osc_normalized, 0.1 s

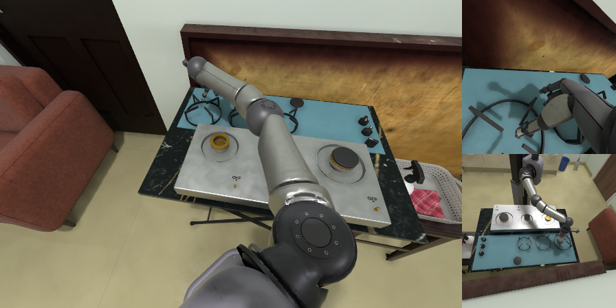R 654 -406 801, 32 9 -94, -10 -99 -12, 54, tips 12 -6 104, 12 85 105, 5 36 62, -8 34 55. Base. Head -40 55. Camera 106 -48 1295, 44 -37 -82, -64 -77 0

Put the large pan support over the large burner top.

[0.004, 0.001, -0.032, 0.000, 0.000, 0.000, -0.34, 0.000, 0.000, 0.000, 0.000, 0.000, 0.000, 0.000, 0.000, 0.000, 0.000, 0.000, 0.000, 0.000, 0.000, 0.000, 0.000, 0.000]
